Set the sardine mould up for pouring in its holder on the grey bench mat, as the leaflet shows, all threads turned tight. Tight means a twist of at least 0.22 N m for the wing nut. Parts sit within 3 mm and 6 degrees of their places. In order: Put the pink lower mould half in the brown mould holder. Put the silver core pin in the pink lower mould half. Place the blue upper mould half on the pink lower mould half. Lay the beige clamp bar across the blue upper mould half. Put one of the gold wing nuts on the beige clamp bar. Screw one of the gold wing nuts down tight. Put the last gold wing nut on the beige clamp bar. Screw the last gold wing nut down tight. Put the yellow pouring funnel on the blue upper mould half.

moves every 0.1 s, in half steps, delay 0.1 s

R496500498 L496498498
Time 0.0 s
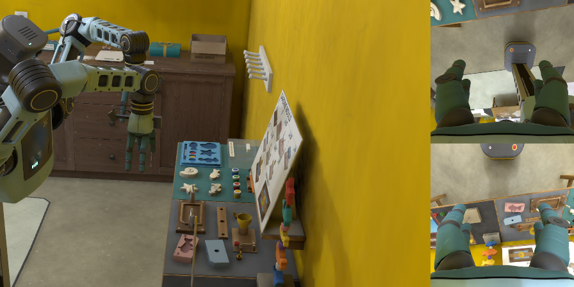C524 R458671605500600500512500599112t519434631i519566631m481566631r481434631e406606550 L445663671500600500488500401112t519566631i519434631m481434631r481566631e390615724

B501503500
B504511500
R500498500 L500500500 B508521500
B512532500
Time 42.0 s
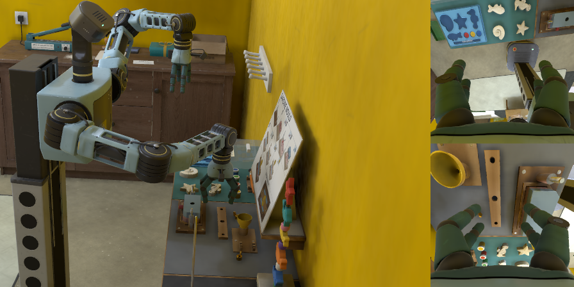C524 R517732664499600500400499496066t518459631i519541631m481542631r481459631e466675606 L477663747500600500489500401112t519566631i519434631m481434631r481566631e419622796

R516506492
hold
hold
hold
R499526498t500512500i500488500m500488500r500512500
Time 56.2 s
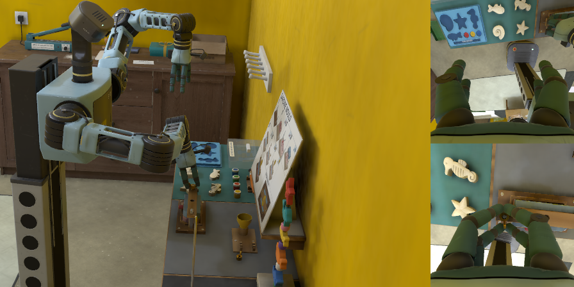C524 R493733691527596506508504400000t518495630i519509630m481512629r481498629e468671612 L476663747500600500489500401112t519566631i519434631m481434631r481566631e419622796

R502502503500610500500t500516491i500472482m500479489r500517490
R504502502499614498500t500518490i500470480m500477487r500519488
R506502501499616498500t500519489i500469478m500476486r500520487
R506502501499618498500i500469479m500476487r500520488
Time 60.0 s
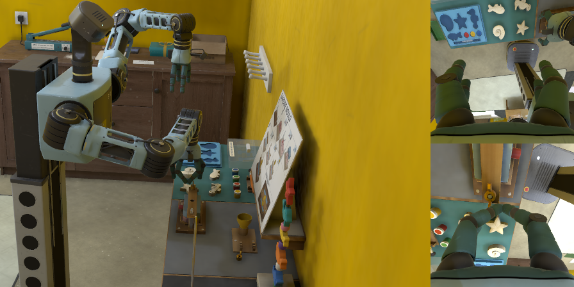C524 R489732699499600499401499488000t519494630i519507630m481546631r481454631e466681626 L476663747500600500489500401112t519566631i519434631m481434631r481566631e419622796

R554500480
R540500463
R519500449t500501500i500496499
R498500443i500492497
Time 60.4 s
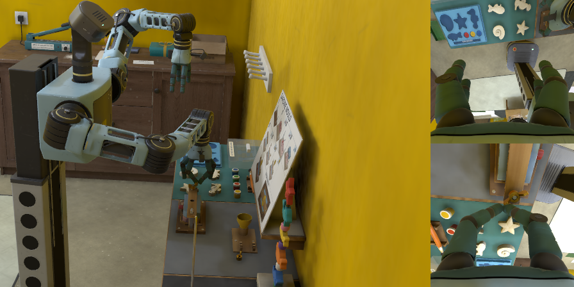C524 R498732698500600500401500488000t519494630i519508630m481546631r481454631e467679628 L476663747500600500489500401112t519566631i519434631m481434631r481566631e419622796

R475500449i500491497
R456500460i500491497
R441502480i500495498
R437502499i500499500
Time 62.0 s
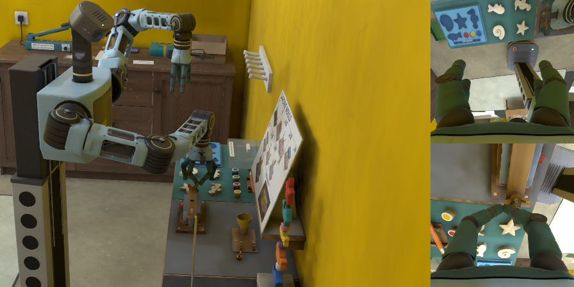C524 R499733696500600500401500488000t518495630i519508630m481546631r481454631e467679627 L476663747500600500489500401112t519566631i519434631m481434631r481566631e419622796

R461500456i500489494
R445500472i500493497e492518460
R438500493i500499499
R441500516i500501500
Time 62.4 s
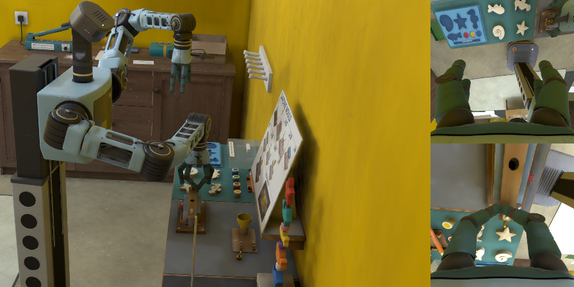C524 R495733689501600500401501488000t518492631i519503629m481546631r481454631e466680618 L477663747500600500489500401112t519566631i519434631m481434631r481566631e419622796

R456500534
R473500547
R498500552t501505498
R521500549t500506497
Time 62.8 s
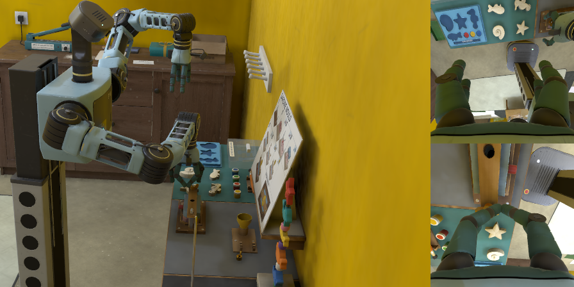C524 R487733693500600500401500488000t519493631i519505629m481546631r481454631e466682620 L476663747500600500489500401112t519566631i519434631m481434631r481566631e419622796

R541500535t500505497
R553500518t499502499
R556500494t500499500
R552500473
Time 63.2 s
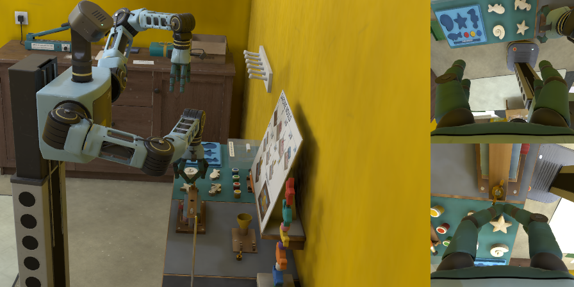C524 R492733700500600499401500488000t519496629i519508630m481546631r481454631e466680629 L476663747500600500489500401112t519566631i519434631m481434631r481566631e419622796

R533500456i500497499
R513500448i500494498
R489500447i500492498
R469500451t500501500i500492498
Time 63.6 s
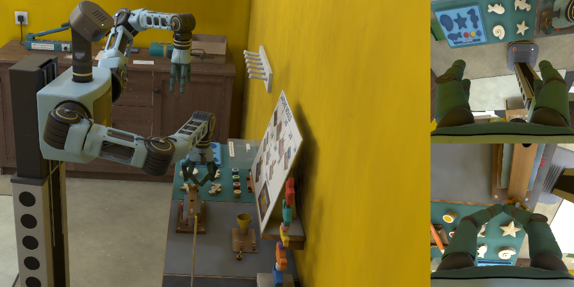C524 R499733695500600500401500488000t519494630i519507630m481546631r481454631e467680625 L476663747500600500489500401112t519566631i519434631m481434631r481566631e419622796

R451502466i500492497
R438502483i500497499
R438500508i500500499
R448500530
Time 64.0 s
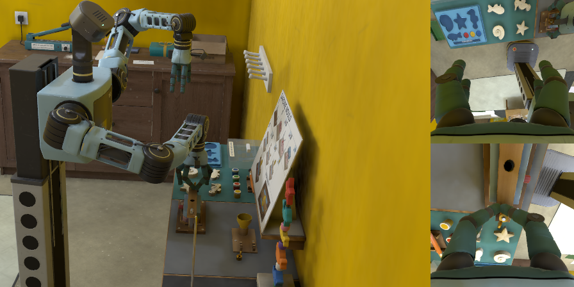C524 R493733689501600500401501488000t519492631i519504629m481546631r481454631e466681617 L477663747500600500489500401112t519566631i519434631m481434631r481566631e419622796

R470500544i500499499
R490500550t499504498
R513500549t498506498
R532500541t498507498i500499500
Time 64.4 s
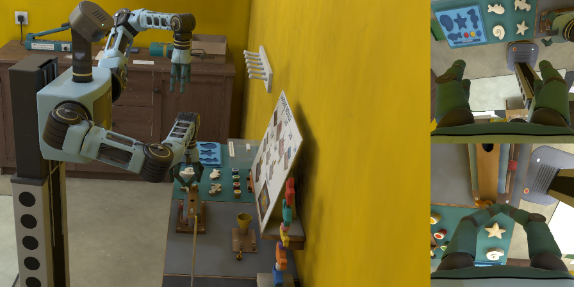C524 R487733695500600500401500488000t519493630i519505629m481546631r481454631e466682621 L476663747500600500489500401112t519566631i519434631m481434631r481566631e419622796

R550500524t498505498
R559500502t500501500
R555500478t501499500
R541498461t501499500
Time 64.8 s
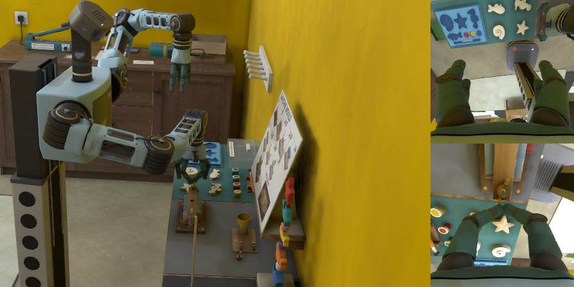C524 R494734700500600499401499488000t517496630i519508631m481546631r481454631e466680629 L476663747500600500489500401112t519566631i519434631m481434631r481566631e419622796

R519498449i500493497
R498498446i500491495
R479500454i500490495
R468502466i500490495
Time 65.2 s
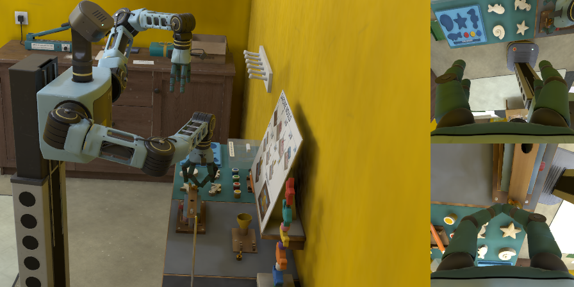C524 R499733694500600500401500488000t518494630i519505629m481546631r481454631e467680624 L476663747500600500489500401112t519566631i519434631m481434631r481566631e419622796

R466502482i500496498
R471500493i500499500
R483500499i500501500
Ri500501500
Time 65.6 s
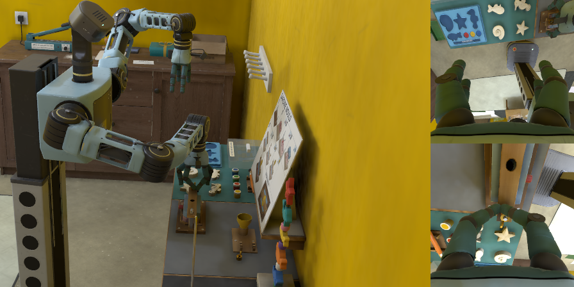C524 R494734689500600500401500488000t518492631i519504629m481546631r481454631e466681618 L476663747500600500489500401112t519566631i519434631m481434631r481566631e419622796

hold
hold
Ri500498500
R496500498500498500500t500485500i500520502m500477500r500523500
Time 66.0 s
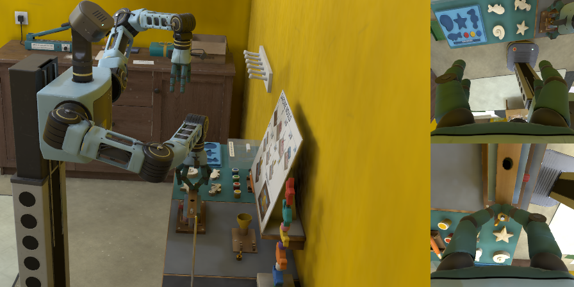C524 R494734689500600500401500488000t518493631i519506629m481546631r481454631e466681618 L476663747500600500489500401112t519566631i519434631m481434631r481566631e419622796

R496500498500494500500i500521502
R497500499500484500500i500522502
R497498499500472500500i500514500
R497498499500450500500i500501500
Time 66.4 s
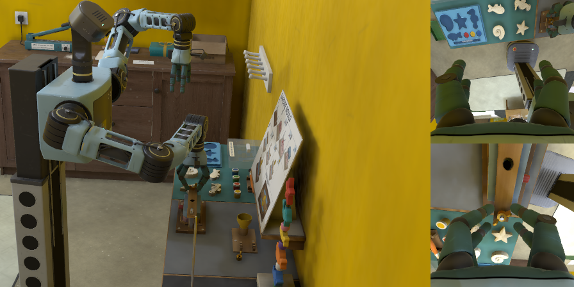C524 R493734689500600500401500484028t518479631i519523631m481526631r481474632e466681618 L476663747500600500489500401112t519566631i519434631m481434631r481566631e419622796

R497498499502426499500i500496500m500498500
R497500499502404499500r500501500
R497500499502390499500
R497500499500382500500i500498500e502492499
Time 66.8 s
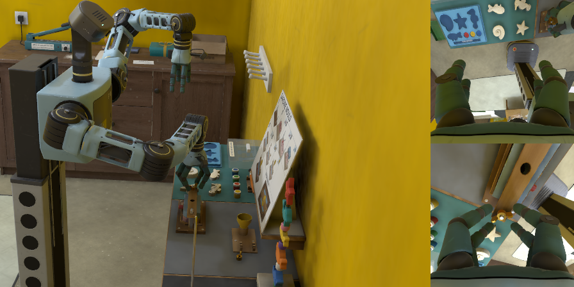C524 R493734690500600500415500448030t518478631i519524631m481523631r481477631e466679618 L476663747500600500489500401112t519566631i519434631m481434631r481566631e419622796

R497500499500378500500
R497500499500376500500
R499498498500376500500
R499498498500378500500
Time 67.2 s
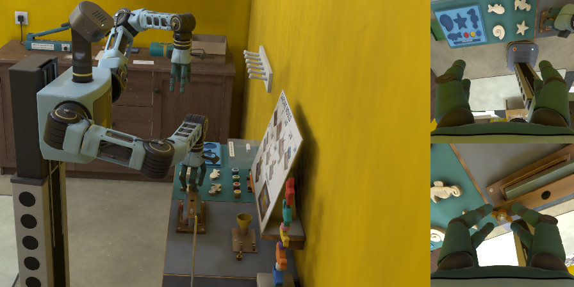C524 R493734690500600500469500405029t518478631i519522631m481522631r481477631e467677618 L476663747500600500489500401112t519566631i519434631m481434631r481566631e419622796

R498498497500378500500
R496500498502388499500
R499498498502406499500
R499500498500434500500
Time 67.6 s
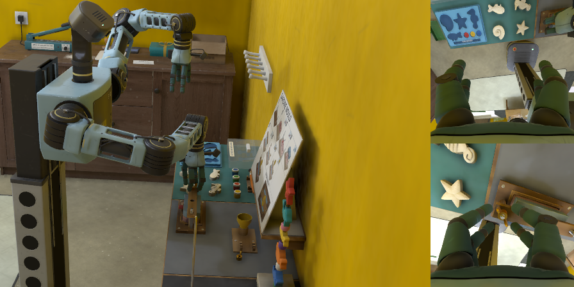C524 R493734690500600500540500408028t518478631i519522631m481522631r481477631e467675618 L476663747500600500489500401112t519566631i519434631m481434631r481566631e419622796

hold
R497500499500486500500
R497498499
hold
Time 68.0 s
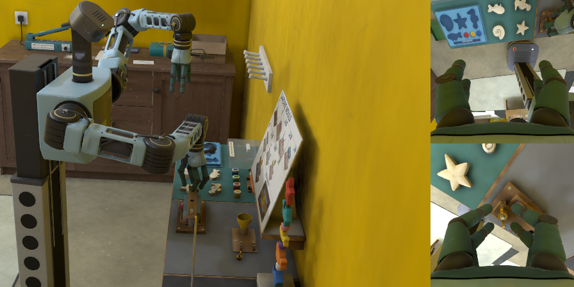C524 R493734690500600500565500424028t518478631i519522631m481522631r481477631e468674618 L476663747500600500489500401112t519566631i519434631m481434631r481566631e419622796

hold
Rt500504500i500495500m500495500r500505500
hold
Rt500504500i500495500m500495500r500505500
Rt500504500i500495500m500495500r500505500
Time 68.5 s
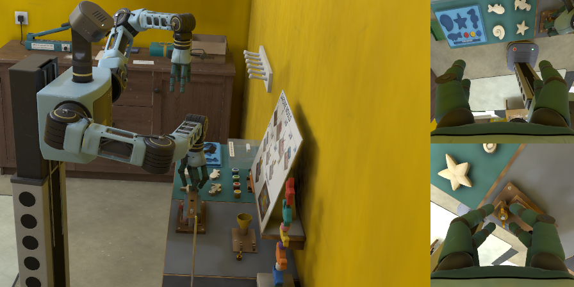C524 R493734690500600500565500424021t518481631i519518631m481518631r481481631e468674618 L476663747500600500489500401112t519566631i519434631m481434631r481566631e419622796

Rt500504500i500495500m500495500r500505500
Rt500504500i500495500m500495500r500505500
Rt500504500i500495500m500495500r500505500
Rt500504500i500495500m500495500r500505500
